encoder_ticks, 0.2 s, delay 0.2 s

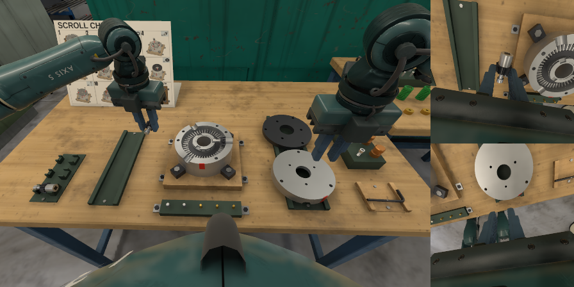R joints 102 56 -89 125 -78 96 -110, 358 -206 1040, 0 -1 -100, -2 -100 1, 20. L joints 81 40 -74 97 -96 101 48, 484 187 992, 1 0 -100, -11 -99 0, 24. Torso joints 403. Base. Head 2 47. Camera 109 3 1331, 68 2 -73, 3 -100 0
3203,2690,1039,3469,1157,3137,799,20,2968,2509,1210,3149,955,3197,2596,24,403,0,0,2048,2066,2583

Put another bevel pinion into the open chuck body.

3203,2690,1039,3469,1157,3136,799,20,2984,2307,1200,2999,921,3200,2988,0,403,0,0,2048,2067,2583
